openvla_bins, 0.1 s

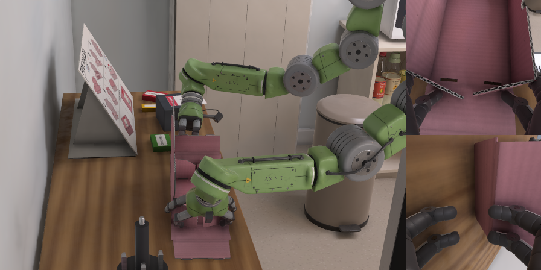R -45 55 1736, -9 91 -40, 6 -40 -92, 35, tips 18 -26 131, 18 25 130, -18 25 130, -18 -26 130. L -1 190 1499, -10 42 90, 99 -2 11, 126, tips 17 75 146, 18 -79 144, -18 -51 146, -18 47 145. Base. Camera 866, 3 -89 -45

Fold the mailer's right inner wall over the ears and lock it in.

128 129 120 121 131 133 76 128 128 128 128 128 128 128 128 128 128 128 128 128 128 128 128 128 128 252 128 128 128 128 128 128 128 129 128 128 127 128 128 128 128
